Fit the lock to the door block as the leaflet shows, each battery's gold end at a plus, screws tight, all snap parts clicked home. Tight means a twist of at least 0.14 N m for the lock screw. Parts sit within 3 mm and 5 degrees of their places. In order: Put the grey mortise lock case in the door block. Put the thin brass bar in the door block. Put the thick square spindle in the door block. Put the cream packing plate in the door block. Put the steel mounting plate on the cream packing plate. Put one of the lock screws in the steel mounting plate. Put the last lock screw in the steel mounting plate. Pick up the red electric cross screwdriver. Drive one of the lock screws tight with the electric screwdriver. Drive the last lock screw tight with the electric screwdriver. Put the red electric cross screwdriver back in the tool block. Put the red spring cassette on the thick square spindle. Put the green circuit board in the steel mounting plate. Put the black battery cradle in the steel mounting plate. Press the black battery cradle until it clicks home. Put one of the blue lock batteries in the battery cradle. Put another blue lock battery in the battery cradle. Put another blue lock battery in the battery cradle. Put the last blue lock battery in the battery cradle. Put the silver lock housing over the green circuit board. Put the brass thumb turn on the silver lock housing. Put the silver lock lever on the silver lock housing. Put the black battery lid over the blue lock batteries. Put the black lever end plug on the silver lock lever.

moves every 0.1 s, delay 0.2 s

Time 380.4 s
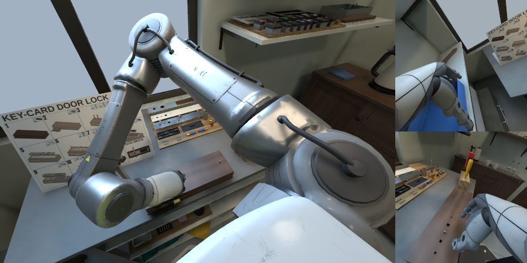C546 R485619308489596526592500538034t513515634i516584635m506547581r489543571e490529349 L350548216500600500563500422104t509510633i525388635m507387635r489387631e385552129 E461546

R529493549498501497500t501507500i500489500e560481524
R529493549498501498500t501507500i500488500
R529494550498501498500t501508500i500495500
R529495550498500498500t501510500i500495500
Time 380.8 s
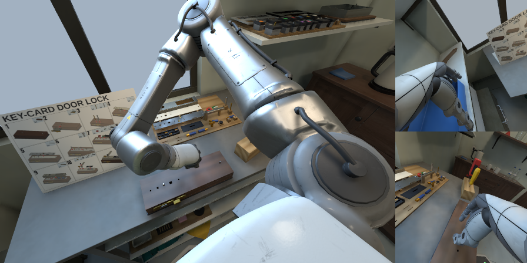C546 R497616329493597522593499538018t514525634i516571636m506547580r489543571e517522360 L350549216500600500563500422104t509510633i525388635m507387635r489387631e385553129 E461546

R529495550498500497500t500505499i501492498m500500499
R529495550499501497500t500499500i500499500m500501500e556489500
R529496550499501498500t500500501i500501500m501500500e552491496
R529496550498500498500t500502501m500500501e549494494
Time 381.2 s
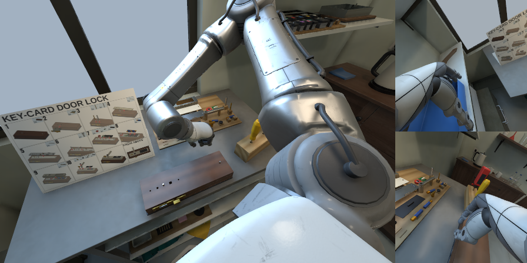C546 R509614349496598518593497537007t516532634i517563635m507547580r489543571e544517363 L350549216500600500563500422104t509510633i525388635m507387635r489387631e384553129 E461546

R529497550498500498500t500503499i500498499e544496493
R529497550498500498500t502518494i503482494m500500497r500500498
R529497551498500498500t500502500i499501501m500500499r500500501
R529497551498501498500i499506502r500500501
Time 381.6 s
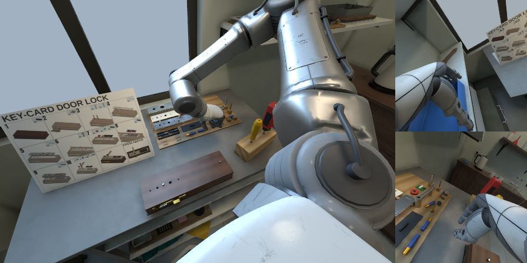C546 R521613370499599513593496537000t516537633i518561634m507547580r489543571e564514360 L350549216500600500563500422104t509510633i525388635m507387635r489387631e384553129 E461546

R529498550499501497500
R529498550499500497500m500500501
R529499551498500498500t500499500i500501500e511502497
R529499551498500498500e506503499
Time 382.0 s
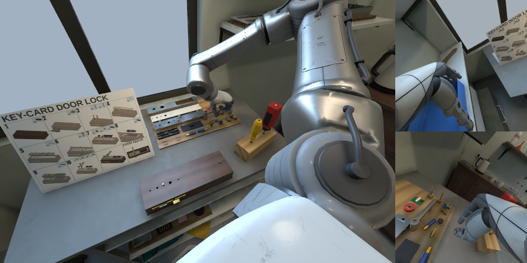C546 R533613391503600509593494537005t516536634i517566635m507547580r489543572e575516357 L350549216500600500563500422104t509510633i525388635m507387635r489387631e384553129 E461546

R528499550499500498500e502505501
R528501549499500498500e498508504
R526502545499500498500e494510506
R520504536499500498500e492509506
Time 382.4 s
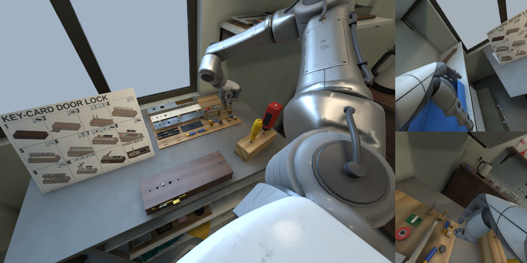C546 R545613412506600504593493536005t516535634i517566635m507547580r489543572e577518357 L350549216500600500563500422104t509510633i525388635m507387635r489387631e384553129 E461546

R514505525e492508505
R507507513
R502508504
hold
